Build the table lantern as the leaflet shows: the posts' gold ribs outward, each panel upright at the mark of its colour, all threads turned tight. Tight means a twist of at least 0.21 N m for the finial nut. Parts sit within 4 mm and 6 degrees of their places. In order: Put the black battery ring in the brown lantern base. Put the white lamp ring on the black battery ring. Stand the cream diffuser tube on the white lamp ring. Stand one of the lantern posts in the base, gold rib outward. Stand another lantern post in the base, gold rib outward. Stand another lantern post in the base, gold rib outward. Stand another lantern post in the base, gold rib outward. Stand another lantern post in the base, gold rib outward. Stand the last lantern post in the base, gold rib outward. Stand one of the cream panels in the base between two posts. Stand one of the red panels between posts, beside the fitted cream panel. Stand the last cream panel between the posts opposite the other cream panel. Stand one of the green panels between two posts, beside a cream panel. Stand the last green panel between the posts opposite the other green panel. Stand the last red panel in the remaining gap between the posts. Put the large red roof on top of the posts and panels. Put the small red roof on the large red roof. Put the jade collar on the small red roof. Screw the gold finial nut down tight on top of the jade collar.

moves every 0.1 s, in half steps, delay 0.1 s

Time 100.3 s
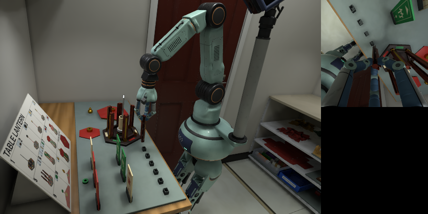C524 R496608466501600499423501564008t500489646i511507646m489506646e556491498

R464500579501554502500
R475500558503538501500
R482500539503526501500
R489500524503516501500
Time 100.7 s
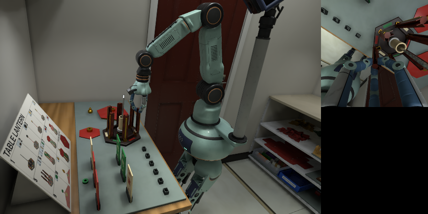C524 R489608484500600499454501589008t500489646i511507646m489506646e554491501

R492500514503510501500i477483483m522489485
R495500508
R497500502500502500500
R500500500
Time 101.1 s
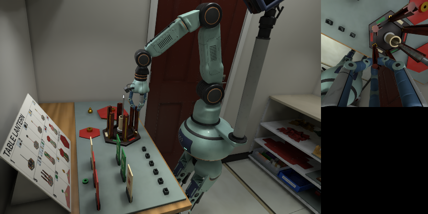C524 R487608487500600500462500592008t500489646i511507647m489506646e553491501

hold
R500500500
R499506498499500503500
R499510498
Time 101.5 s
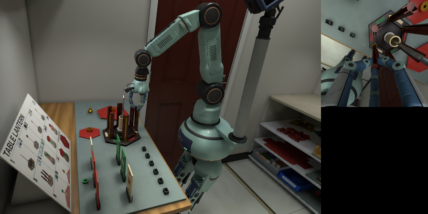C524 R487608487500600500462500593008t500489646i511507647m489506646e553491501

R502510499498500504500
R500510500
R500510500
R499512498
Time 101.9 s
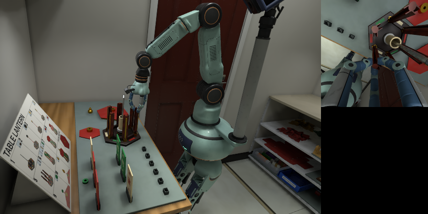C524 R487610487498600499462501593008t500489646i511507647m489506646e553491501

R500512500
R500512500
R500510500
R500510500
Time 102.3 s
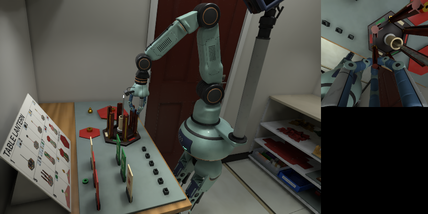C524 R487613487498600499462501593008t500489646i511507647m489506646e551492501

R500512500t501518490i477482482m522489485
R500510500
R500506500
R500500500
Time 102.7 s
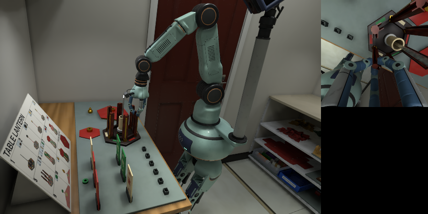C524 R487615487498600499462501593008t500489646i511507646m490506646e550492501

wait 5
Rt501510495i488491492m511494493
Rt500501500i499500500m501500500
Rt500498500i502501500m498501500
R500498500t500496500i503502500m497502500
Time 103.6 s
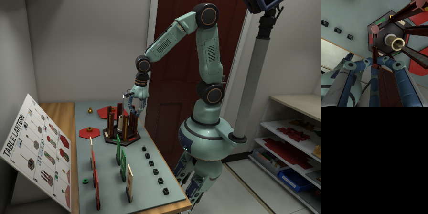C524 R487615487498600499462501593009t500488647i512507647m489506646e550492501

R500482500t500491499i506503499m493504499
R498464497500498500500t500491499i506503499m493504500
R486456478500484500500t500494500i504502500m496502501
R471458454500468500500
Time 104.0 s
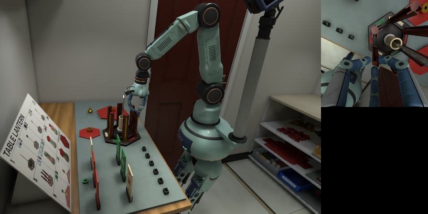C524 R486611487498600498462500592023t500480646i517510646m483510645e553491501

R456476431500452500500t500500501m500500501
R448498417502440499500
R443508413502438499500
R442508411500436500500
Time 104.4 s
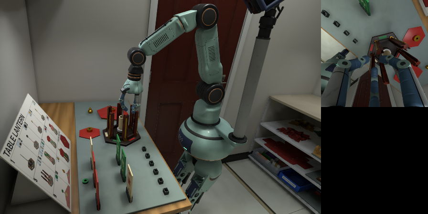C524 R478605473499600499432500574027t500478647i519511647m482511647e547494497

R445508412499436503500
R446506414499438503500
R444506410500436500500
R442508411500436500500
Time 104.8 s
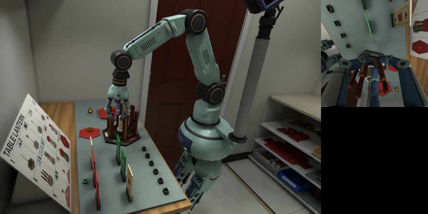C524 R465607453499600499406499533027t500478647i519511647m482510647e534501487

R443508413500438500500
R448508417500440500500
R454510427498446501500
R461512442499456503500
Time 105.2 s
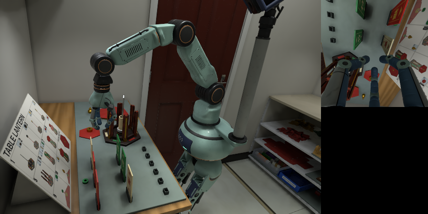C524 R453608434501600500401501486027t500478647i519511647m482511647e522514476

R475518464499472503500
R488522481498486501500
R495520492
R499514498
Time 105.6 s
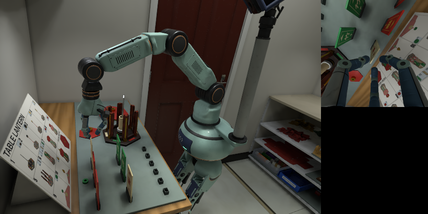C524 R447612425500600500407500463027t500478647i519511647m482511647e516522470

R500508500
hold
hold
R498514501
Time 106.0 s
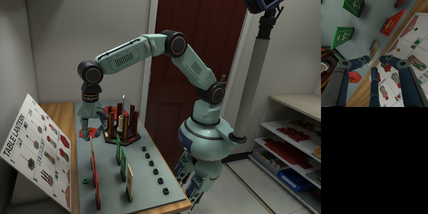C524 R447614424500600499407500462027t500478647i519511647m482511647e516523470

R498528501
R498530501
R498524501
R499518503
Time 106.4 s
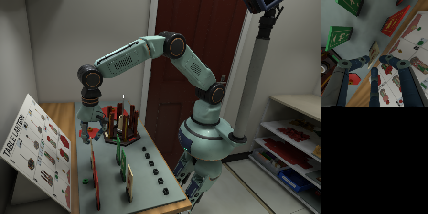C524 R446619425500600499407500463027t500478647i519511647m482511647e515525469

R498512501
R500506500
hold
hold
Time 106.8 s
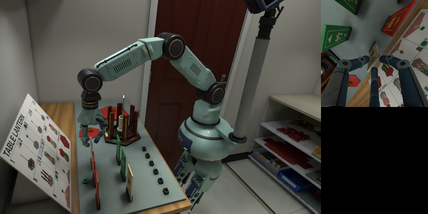C524 R446621425500600499407500463027t500478647i519511647m482511647e514526469

R500500500t500506500i496497500m505497500
hold
Rt500506500i495497500m505497500
Rt500506500i495498500m505497500
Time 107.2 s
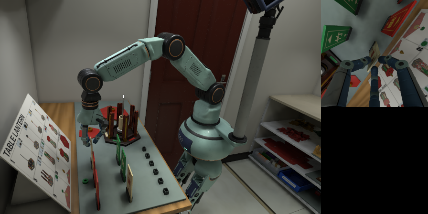C524 R446621425500600499407500463018t500483647i516509647m485508647e514526469

Rt500506500i495498500m505497500
Rt500506500i495497500m505497500
Ri495497500m506497500
Rt500500499i495497499m501499499
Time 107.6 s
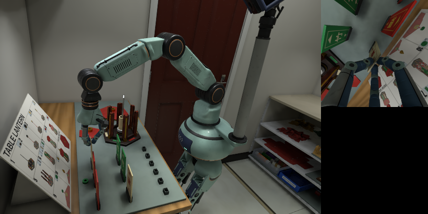C524 R446621425500600499407500463008t500489648i511507647m490506648e514526469

Ri494496499
Ri494496499
Rt500506497i496497497m506496497
Rt500514493i488492491m515491491
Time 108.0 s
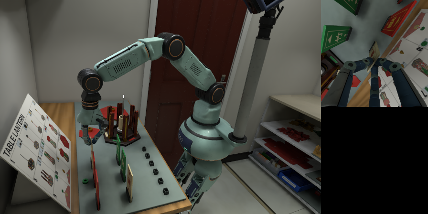C524 R446621425500600499407500463005t500487647i506505647m491506647e514526469

Rt500521489i481488485m522486485
Rt500521488i479486483m522486483
R500496500m521486484
R500480500
R501458502t500519489m520485484
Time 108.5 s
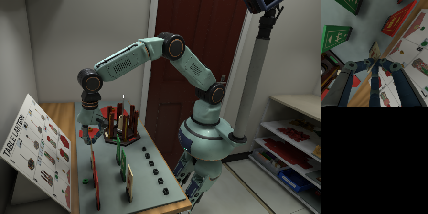C524 R446621425500600499407500463000t500490646i505505646m495505646e514526469

R505436511
R513418525
R524416546502500499500
R533424564
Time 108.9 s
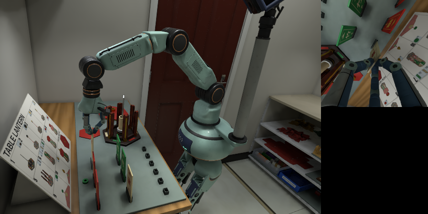C524 R448608427500600499407500463000t500490646i505505646m494505645e518519472

R538426573i480485483
R538428573
R538430575
R539436577
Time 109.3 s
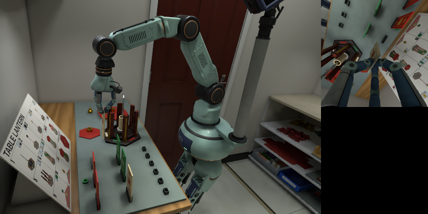C524 R455591442500600499407500463000t500490646i505504646m495504645e529506483

R541444581
R544454586
R547466593i481485484m519484484
R549480597
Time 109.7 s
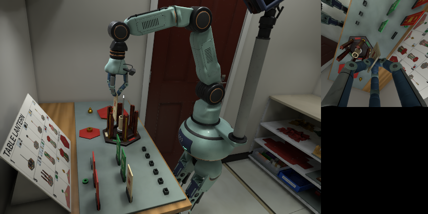C524 R465579460500600499407500463000t500490646i505504646m495504645e543496494

R548494595
R548504595503500501500
R544508586
R536508569
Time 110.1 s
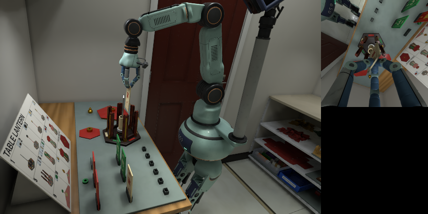C524 R475577482500600499407499463000t500490647i506504646m494504645e557490502

R525508551
R517506534
R511504521i482484484m518484484
R507502515
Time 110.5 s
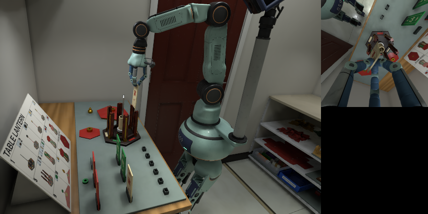C524 R482578494500600499407499463000t500490647i506504646m495504645e564489504

R503500508
hold
hold
hold
R498504501501502497500
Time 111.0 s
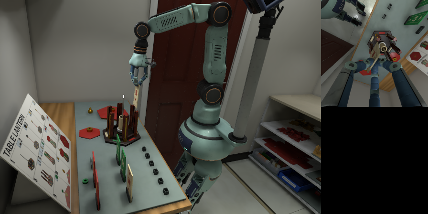C524 R483579496500600500407500463000t500490647i506504646m494504645e565489504

R497510499
R496512500501502497500
R497510499501502497500m518483485
R498510501501500497500
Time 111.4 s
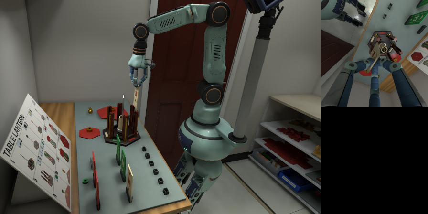C524 R482580496502600500407502464000t500490647i506504646m494504645e563489504

R498512501
R500512500
R500510500
R500510500
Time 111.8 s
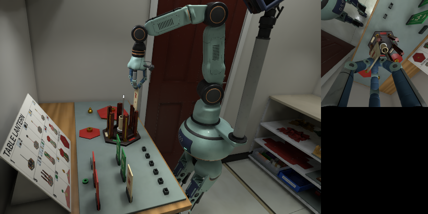C524 R482583496503600501407503464000t500490647i506503646m495504646e561489504

hold
R500502500t501521488i483484485m517483485
hold
hold
R500520500
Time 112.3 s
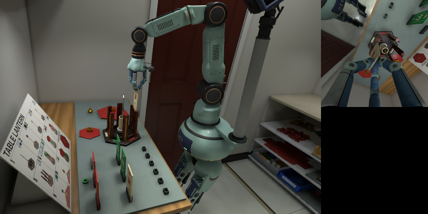C524 R482584496503600501407503464000t500489647i506503646m495503646e560489504

R500540500
R500554500
R502562499
R500566500
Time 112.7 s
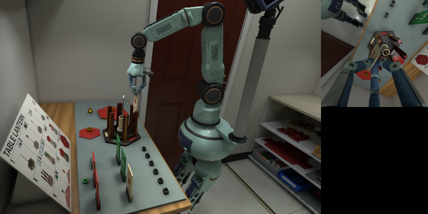C524 R482592496503600501407503464000t500489647i506503646m495503646e557490504

R500564500
R501556502t501521487m516483485
R501548502
R500538500
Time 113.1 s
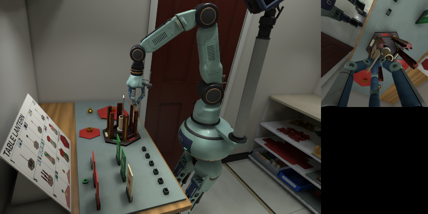C524 R482606496503600501407503464000t500489647i506503646m495503646e550492503

R500532500
R500522500
R500512500t501521487i484484486m515483486
R502506499
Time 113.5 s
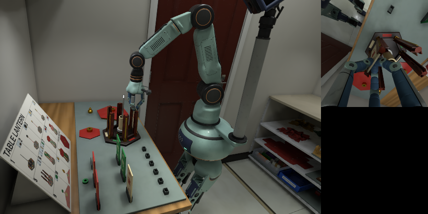C524 R482613496503600500407503464000t500489647i506503646m494503646e546494502

hold
R500500500
hold
Rt501516491i487489490m512487490
Rt500506497i496496497m504495497
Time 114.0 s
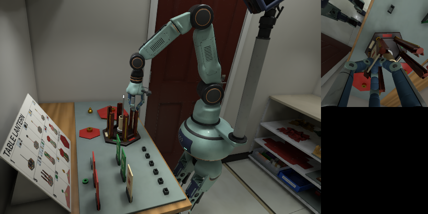C524 R482614496503600500407503464000t500489647i506503646m494503646e545494502

Rt500499500i501500500m499500500
Rt500497500i503501500m497502500
R500496500t500496500i504502500m496502500
R500480500t500489499i512507500m488507500
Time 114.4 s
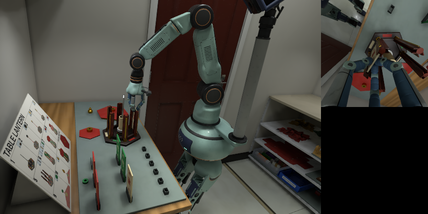C524 R482614496503600500407503464005t500486647i508505646m492505646e545494502

R501464494
R515464467t500496500m492504501
R527470438i503502501
R535486417t500502500
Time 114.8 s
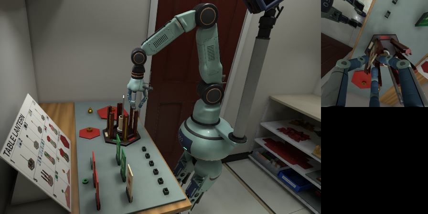C524 R484607491503600501407503464027t500477647i519511646m482511646e550492502

R535502405
R522508399498500501500
R507510394
R488510394
